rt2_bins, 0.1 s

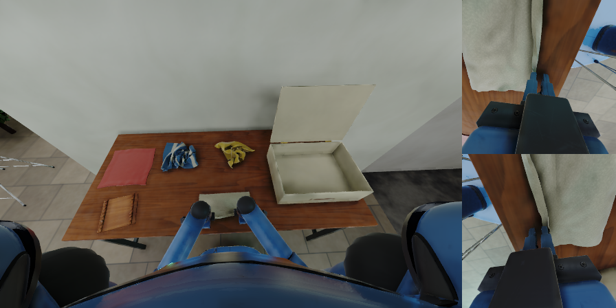R 318 -72 21, 7 0 -100, 100 0 7, 13. L 306 109 21, 7 0 -100, -100 0 -7, 12. Base. Camera 104 -3 858, 60 -2 -80, -4 -100 0

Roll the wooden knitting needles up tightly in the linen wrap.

0 128 128 130 128 128 128 221 128 128 130 128 128 128 222 128 128 128
